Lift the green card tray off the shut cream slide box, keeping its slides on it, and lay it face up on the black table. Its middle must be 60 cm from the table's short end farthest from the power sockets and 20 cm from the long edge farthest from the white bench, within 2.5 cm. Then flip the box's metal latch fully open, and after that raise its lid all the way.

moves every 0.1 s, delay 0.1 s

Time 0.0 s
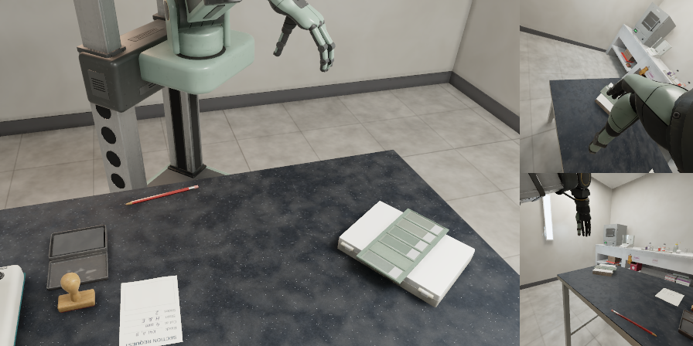C536 R525591485500600500588500452096t515488623i521606624m504606625r487607622e490553515

hold
R504503496
R509508489500501500500
R516515480500502500500
R522520471500504500500
R527526464500505500500
R531530458500505500500
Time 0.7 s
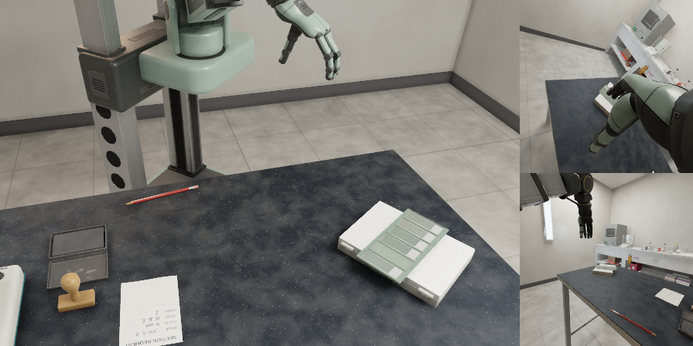C536 R529595481500600500587500450096t515488623i521606624m504606625r487607622e494555511

R535533454500505500500
R537534452499505500500
R537535452499506500500
R536535452499506499500
R536535452499506499500
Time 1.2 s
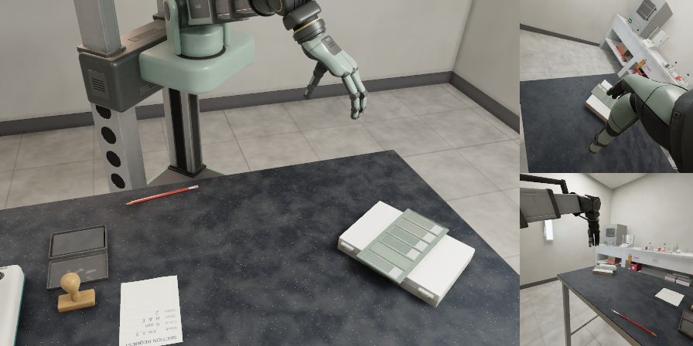C536 R542608463500600500583500444096t515488623i521606624m504606625r487607622e506565496

R536535452499506499500
R537535452499506500500
R537535452499506500500
R537535452499506500500
R536535452500506500500
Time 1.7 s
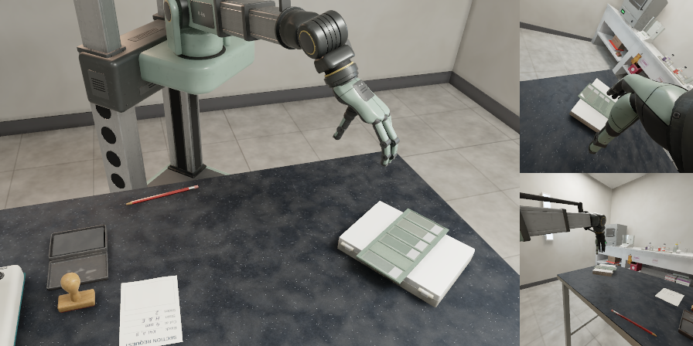C536 R556622444500600500578500438096t515488623i521606624m504606625r487607622e521576480

R535536453500505499500
R533536456500505499500
R529537462499504499500
R525536468499503500500
R520535475499502500500
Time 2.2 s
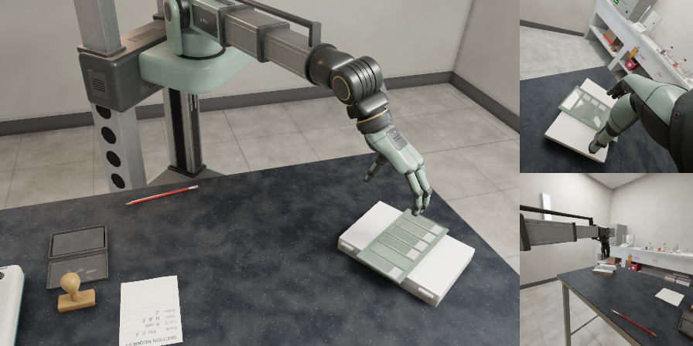C536 R570637426501600500573500432096t515488623i521606624m504606625r487607622e534588463

R515533480
R511528486
R507523490
R505516494
hold
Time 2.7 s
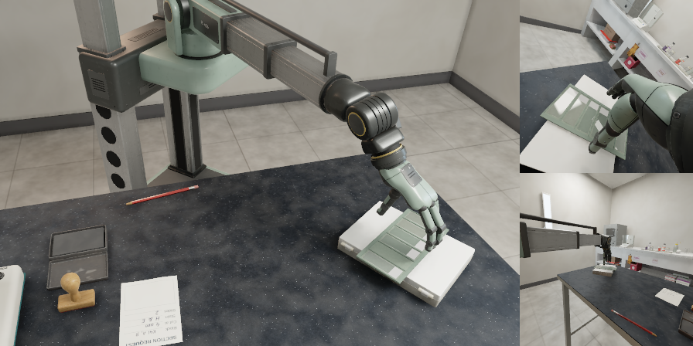C536 R576649418501600500572499431096t515488623i521606624m504606625r487607622e541599456

hold
hold
hold
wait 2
R500507501
R499514503
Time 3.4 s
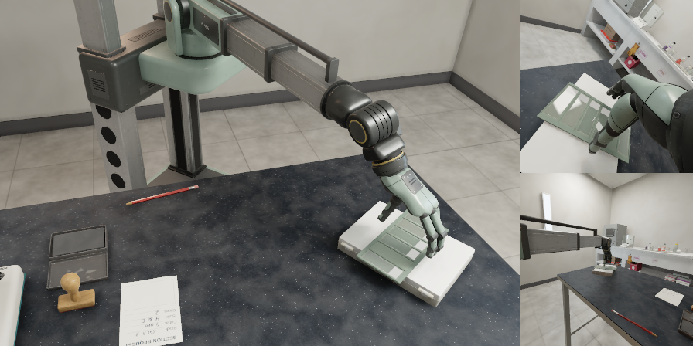C536 R577652417501600499572499431096t515488623i521606624m504606625r487607622e541601455

R499519503500499500500
R500517502
hold
R500505500
hold
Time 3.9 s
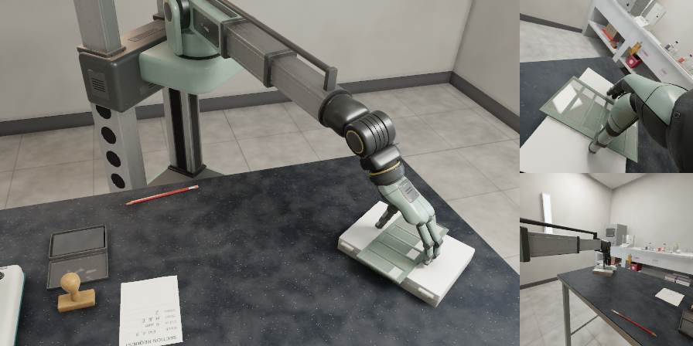C536 R577658418501600499573499431096t515488623i521606624m504606625r487607622e541606456

R500500500
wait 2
Rt500503501i500497501m500497500r500497500
Rt500507501i500493501m500493500r500493500
Rt500510501i500490501m500490500r500490500
Rt500511500i500490500m500489500r500489500
Rt500502501i500500501m500501500r500495500
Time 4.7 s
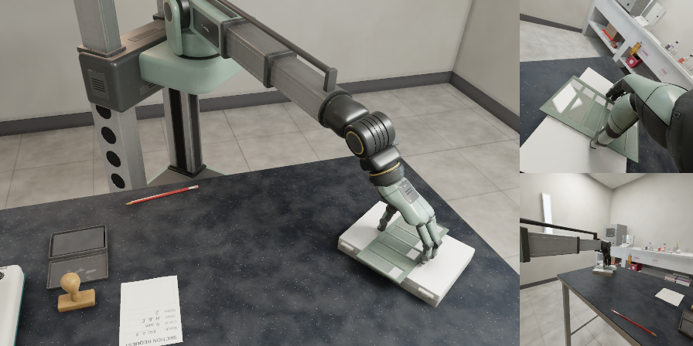C536 R577658418501600499573499431089t515495624i521598625m504599625r488598622e541607456

Rt500505502i500500501m500502500r500499500
R498501498t500512501i500494500m500497500r500498500
R494501493t500511500r500495500
R489501488t500511500i500493500r500496500
R484502483t500508500i500496500m500497500r500497500
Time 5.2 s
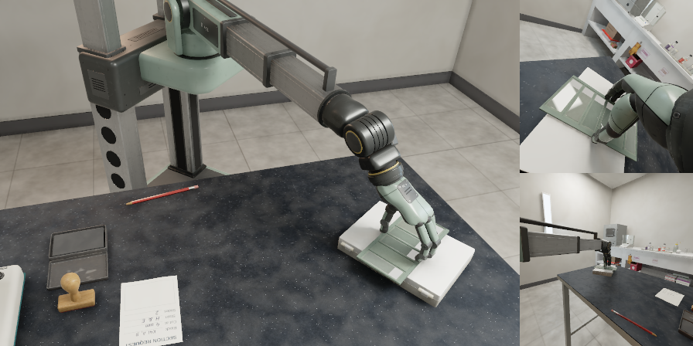C536 R576657417501600499573499431076t515503625i521593626m504596625r488592622e541606455

R481502480t500507500m500497500
R480502479t500508500i500495500
R481502479
R483502482
R488502487
